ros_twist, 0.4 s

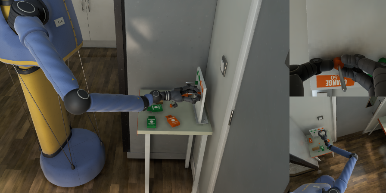R 1001 -15 180, 91 40 0, -40 91 0, 12, tips 0 -19 158, 15 16 159, -15 15 160. Base. Camera 1074 -1337 1073, -24 78 -58, 95 30 0

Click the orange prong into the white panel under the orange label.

twist: {linear: {x: -0.006, y: -0.001, z: -0.004}, angular: {x: 0.00, y: 0.00, z: 0.00}}
gripper: {position: 0.000}
thumb: {thumb_x: 0.000, thumb_y: 0.003, thumb_z: -0.005}
index: {index_x: 0.000, index_y: 0.000, index_z: 0.000}
middle: {middle_x: 0.000, middle_y: 0.001, middle_z: 0.002}
cmd_vel: {linear: {x: -0.001, y: 0.000}, angular: {z: -0.002}}
